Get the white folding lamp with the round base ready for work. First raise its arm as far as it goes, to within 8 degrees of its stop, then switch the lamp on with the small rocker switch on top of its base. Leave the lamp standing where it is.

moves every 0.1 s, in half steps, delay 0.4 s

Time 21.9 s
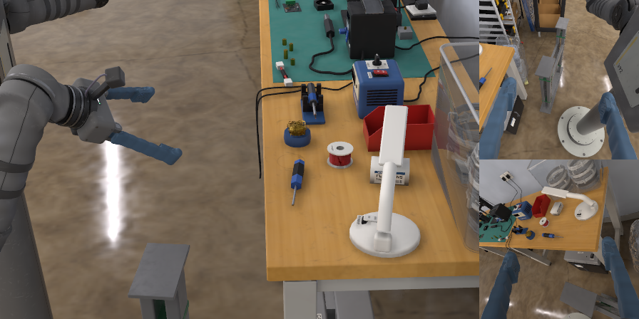C531 R460659539567551554536541416124e377699503 L418649688504560420400506500124e388679778

hold
R508506508498498496500
R520518522494496490494
R538534540490492482500
R555548555486488474492
R567556565484486466500
R575562573482486462495
R577562577480486458500
R579564577480488458496e517582558
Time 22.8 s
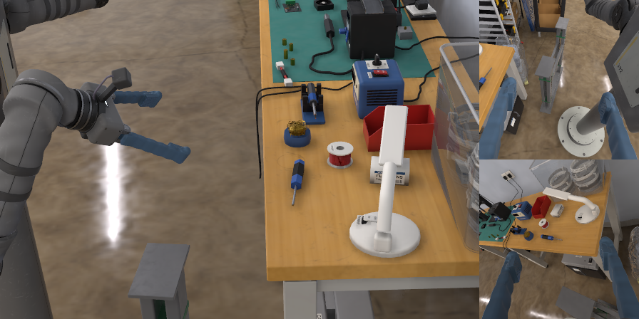C531 R463661542569549554539537416118e378702504 L418649688504560420400506500124e388679778

R579562575482488456500
R579560575482490456496
R581560575482490456500
R581560575480492456495
R583560573480494456500
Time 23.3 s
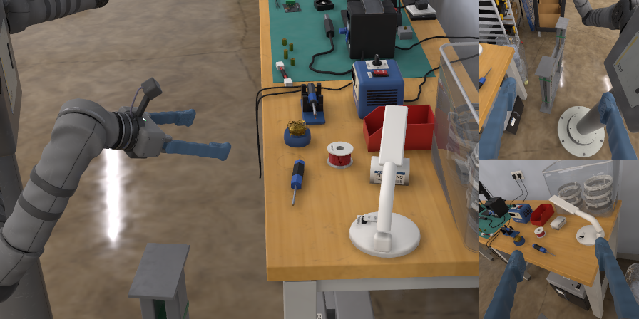C531 R480675558575537555555511417106e381716512 L418649688504560420400506500124e388679778

R585560571480498454495e519568584
R585558571482500454500e521566590
R587558571480502456494e523560592
R589556569478504456500
R591556567478506458495
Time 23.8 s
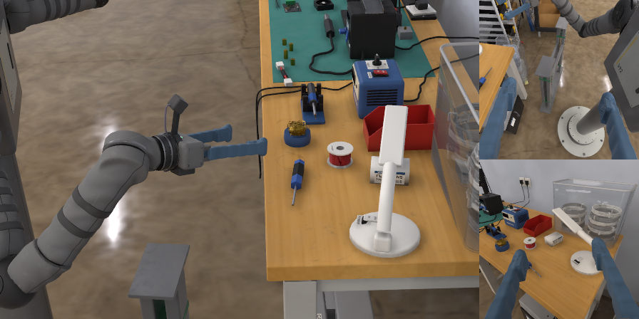C531 R497687574580520556559481422093e384730526 L418649688504560420400506500124e388679778

R593556565476510460500
R593554563476514462494
R593550559474518462500
R593548557472520466494
R591544551470524470500e545508582
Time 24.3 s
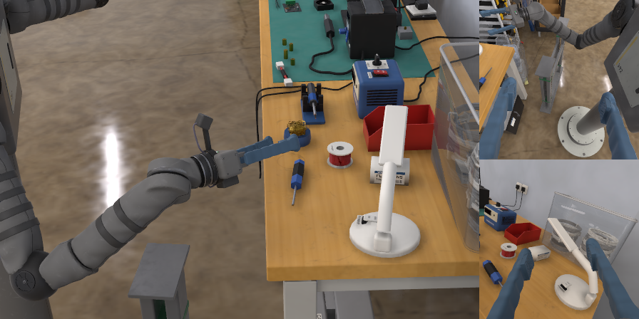C531 R515699588585502553548452426081e389742543 L418649688504560420400506500124e388679778

R588540545468526472500e547502582
R586536541468528476500e549498584
R584532535466528480500
R582528531466530484500
R578524527464530486500
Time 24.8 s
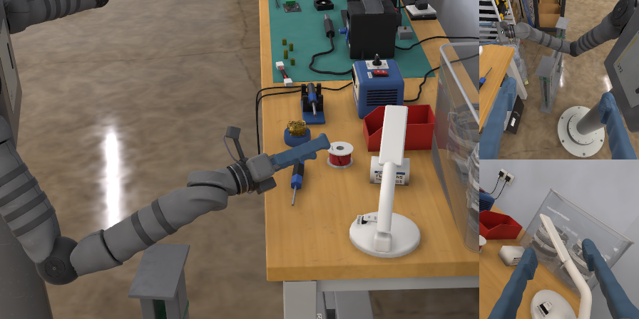C531 R534708600590490543524429433069e397745559 L418649688504560420400506500124e388679778

R572520521464528490500
R564514515466526492500
R552510509472522494500
R538508508478516496500
R524506504486510500500
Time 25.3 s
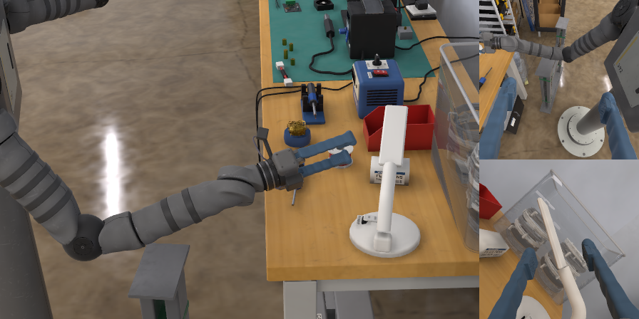C531 R551714608595485528501413450069e408743575 L418649688504560420400506500124e388679778

R514504502492506500500
hold
R502502500
hold
hold
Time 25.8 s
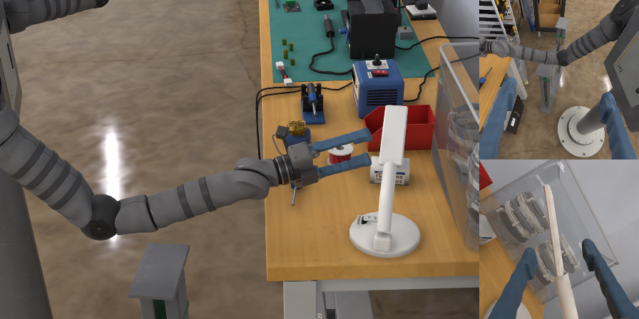C531 R560716610597485519492406466069e414739587 L418649688504560420400506500124e388679778

R524494504500500502487e520482510
R546490512500500500476e544462506
R564486515e560446497
R564488513500500500460
R552490507
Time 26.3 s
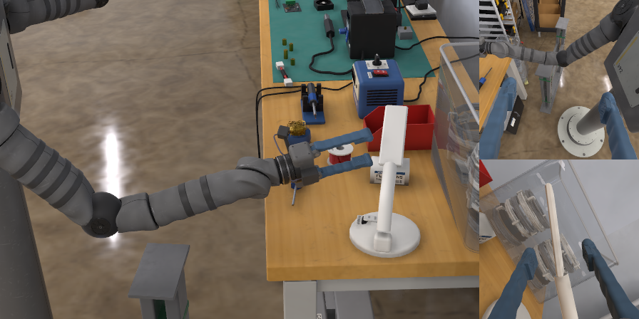C531 R560716610597486518492406468069e415739589 L418649688504560420400506500124e388679778

R538492504
R520492498504500500500
R508484490510500498500
R498470480520500494500
R494454468526502490500
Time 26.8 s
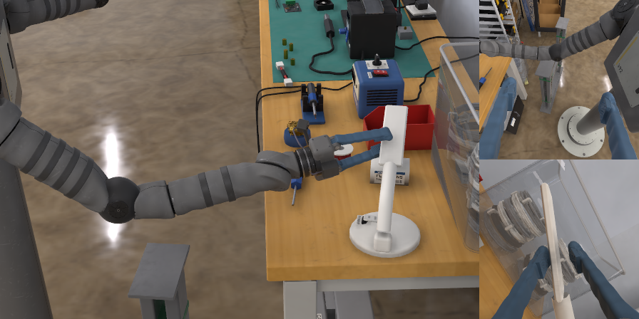C531 R571713612597485518492406467029e425729588 L418649688504560420400506500124e388679778

R490444458534502488500
R487440448538504484500
R485442442540504482500
R483446438542506482500
R483450436542506482500
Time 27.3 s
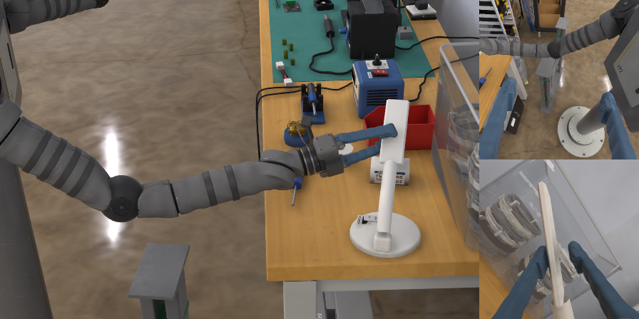C531 R573708609597480516489410457029e428726585 L418649688504560420400506500124e388679778

R481454432542508482500
R481458430542510482500
R481464428542510482500
R481468426542512482500
R479472422540512484500
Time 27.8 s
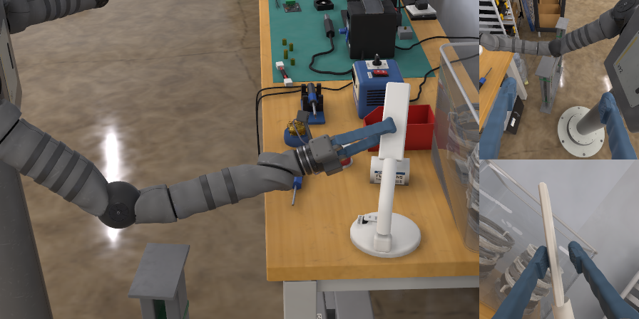C531 R570697597594466505477429434029e427727581 L418649688504560420400506500124e388679778

R479478422540512484500
R479484422540512486500
R481490428538514486500
R483494436534512488500
R487498448528510490500
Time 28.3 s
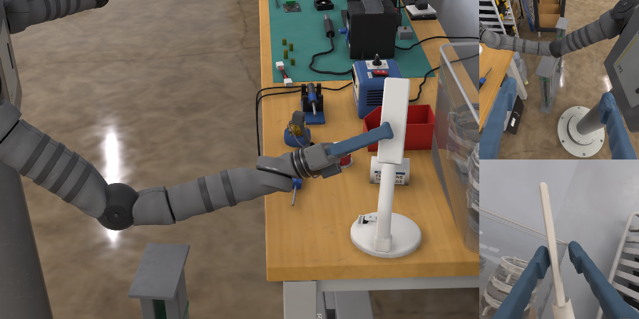C531 R566690582589456486465455418029e426728581 L418649688504560420400506500124e388679778

R490500460522508494500
hold
R498500488
hold
hold
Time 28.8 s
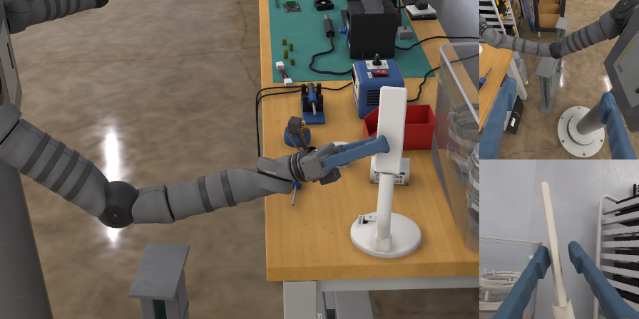C531 R562688568583454469456479413029e426729583 L418649688504560420400506500124e388679778

R500500500
hold
R500500500500500500512
hold
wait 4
R492506504500500500510
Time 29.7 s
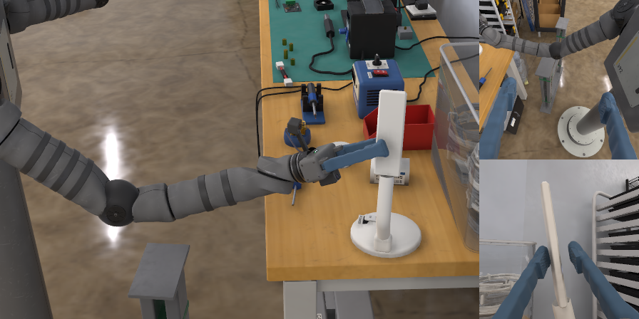C531 R562688566582455465454483413029e426729584 L418649688504560420400506500124e388679778

R476516512
R462530522502500504500
R454540530508500514500
R458540530512500522500e447540605
R466536526514500526500e457518636
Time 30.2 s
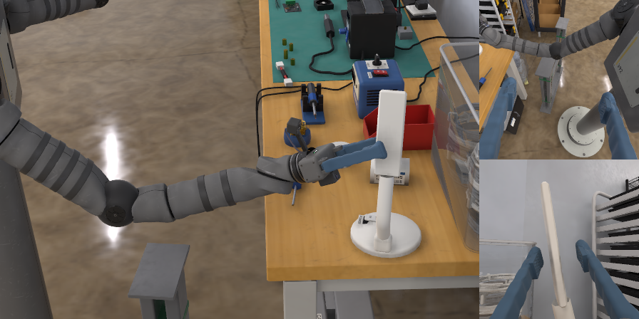C531 R561688566582455465454483413051e425729584 L418649688504560420400506500124e388679778

R474534520514498526500e472484668
R476532516512500524500e480468654
R478526514510502520500e483476602
R486524516506502518500e484494542
R492522514506500518500e488510500
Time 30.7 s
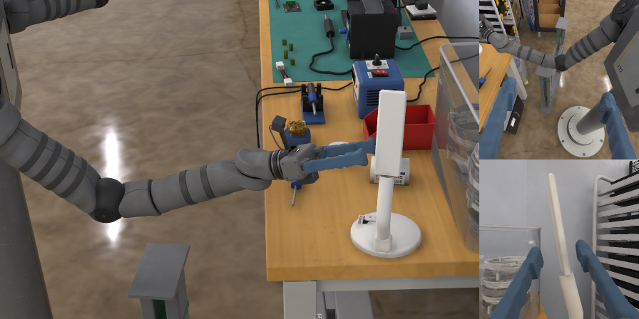C531 R554696572587468463457484411051e416737599 L418649688504560420400506500124e388679778

R494524518506498518500e488518482
R494528520510498520500e490520474
R494538524514496528500e494516472
R496548530518496536460e500510476
R498552534520496540460e508500484
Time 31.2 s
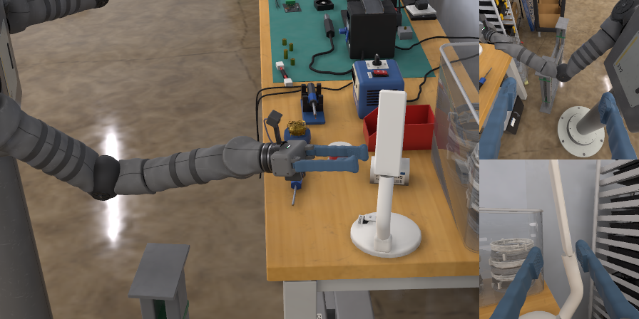C531 R550701575591483462459484410051e412734618 L418649688504560420400506500124e388679778

R502556536520496542460e518490490
R506556532520496542500e526480494
R508556530520496542465e534472496
R512556530520496542500e540466496
R514554528520498544500e546458494
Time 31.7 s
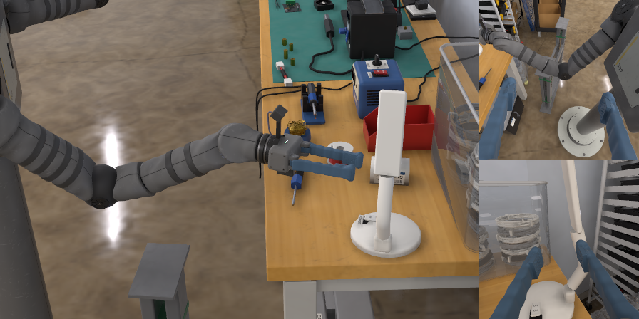C531 R549710580593507463464485408046e411737613 L418649688504560420400506500124e388679778

R516554524522498544500e552452491
R520554520522498544500e556446487
R522552518522496542500e560440481
R524552516522496542500e562432479
R524550510520496542500
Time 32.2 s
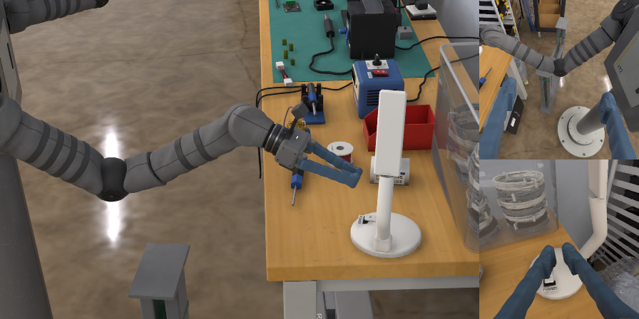C531 R552722586586539468470489405004e418731612 L418649688504560420400506500124e388679778

R522548510520496542500
R522542506518498538500
R518534504516498532500
R514526502514498524500
R508516500510498516500
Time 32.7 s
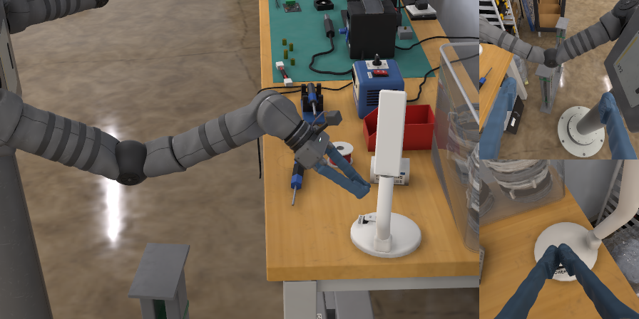C531 R556733590571567478474495404000e430719608 L418649688504560420400506500124e388679778

R504508500
hold
hold
hold
R504512498
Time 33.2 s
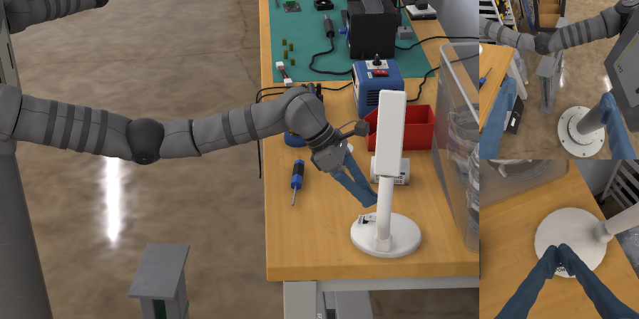C531 R560739590557581485476500403000e440703603 L418649688504560420400506500124e388679778

R506526498
R506534496
R506534498
R504530498
R502528498
R500522500
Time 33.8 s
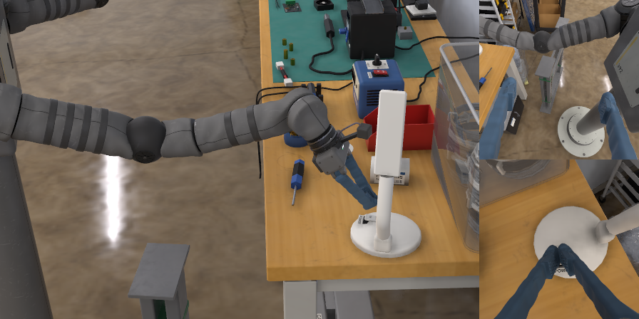C531 R560741590556582486476500403000e441701602 L418649688504560420400506500124e388679778

R500518500500500502500
R500514500
R500512500
hold
R500512500500500500500
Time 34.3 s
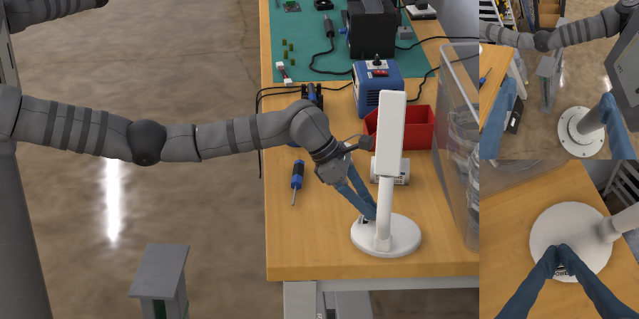C531 R561747590556582486476500403000e441702600 L418649688504560420400506500124e388679778

hold
hold
hold
R496498500500500502500
R490484502500500502540
R478458506500500504540
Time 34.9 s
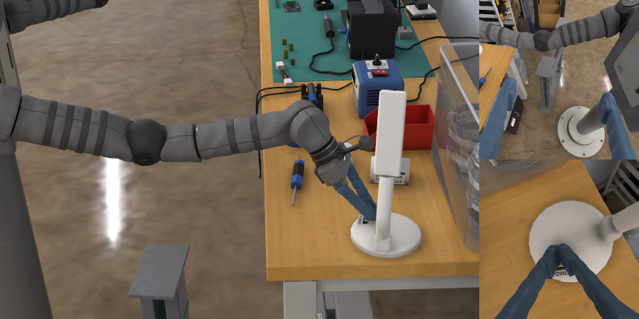C531 R561747590556582486476500403000e442702600 L418649688504560420400506500124e388679778

R464432510502500504540
R448416515502500506540
R432412519502500508540
R418414521502500508540
R408422521502502508540e473516564
R402428521500502508540e472522548
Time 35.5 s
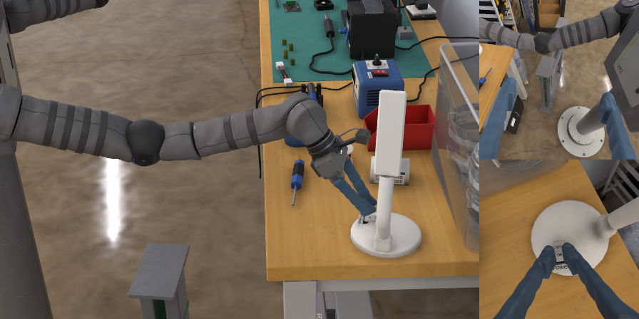C531 R558742590555583487476500403023e440703603 L418649688504560420400506500124e388679778

R402432523500502506540e474524534
R408440523500500506520e478522524
R420450523500500506500e482514526
R436462517e486506524
R454474512e490500520
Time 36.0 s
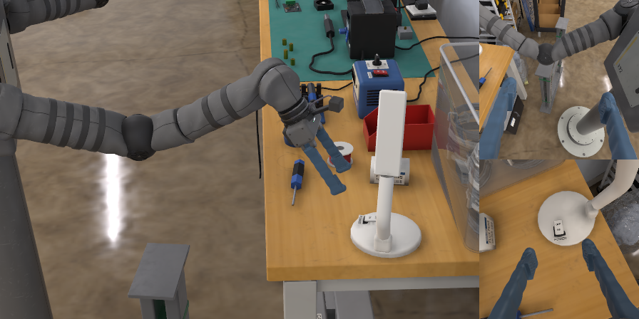C531 R542725594552585488476501403080e435707615 L418649688504560420400506500124e388679778

R472486506e496498512
Re500498506
hold
hold
hold
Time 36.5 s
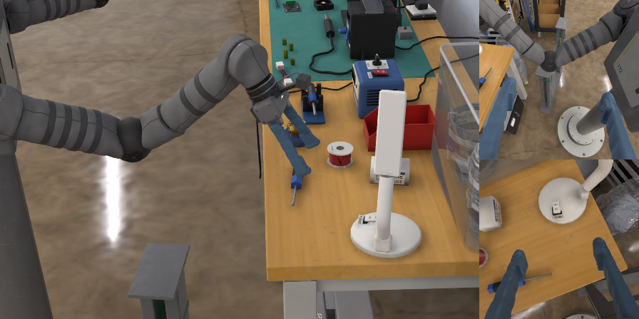C531 R526715598550586488476500403100e430711621 L418649688504560420400506500124e388679778

hold
hold
hold
hold
hold
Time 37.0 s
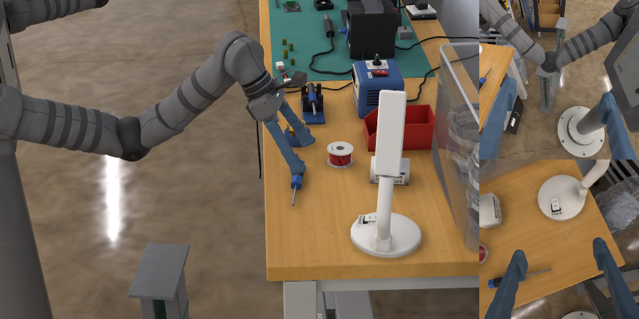C531 R524714599549586488476500403100e430711621 L418649688504560420400506500124e388679778

hold
hold
hold
hold
hold
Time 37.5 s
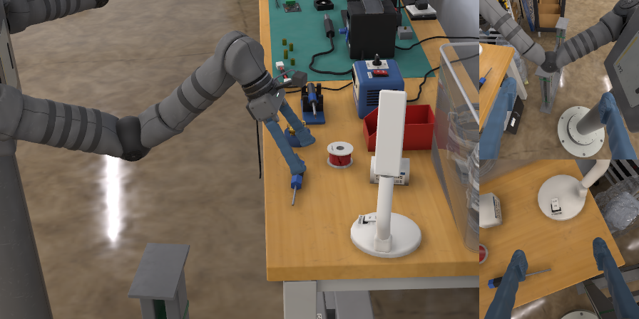C531 R524714599549587488476500403100e430711621 L418649688504560420400506500124e388679778

done
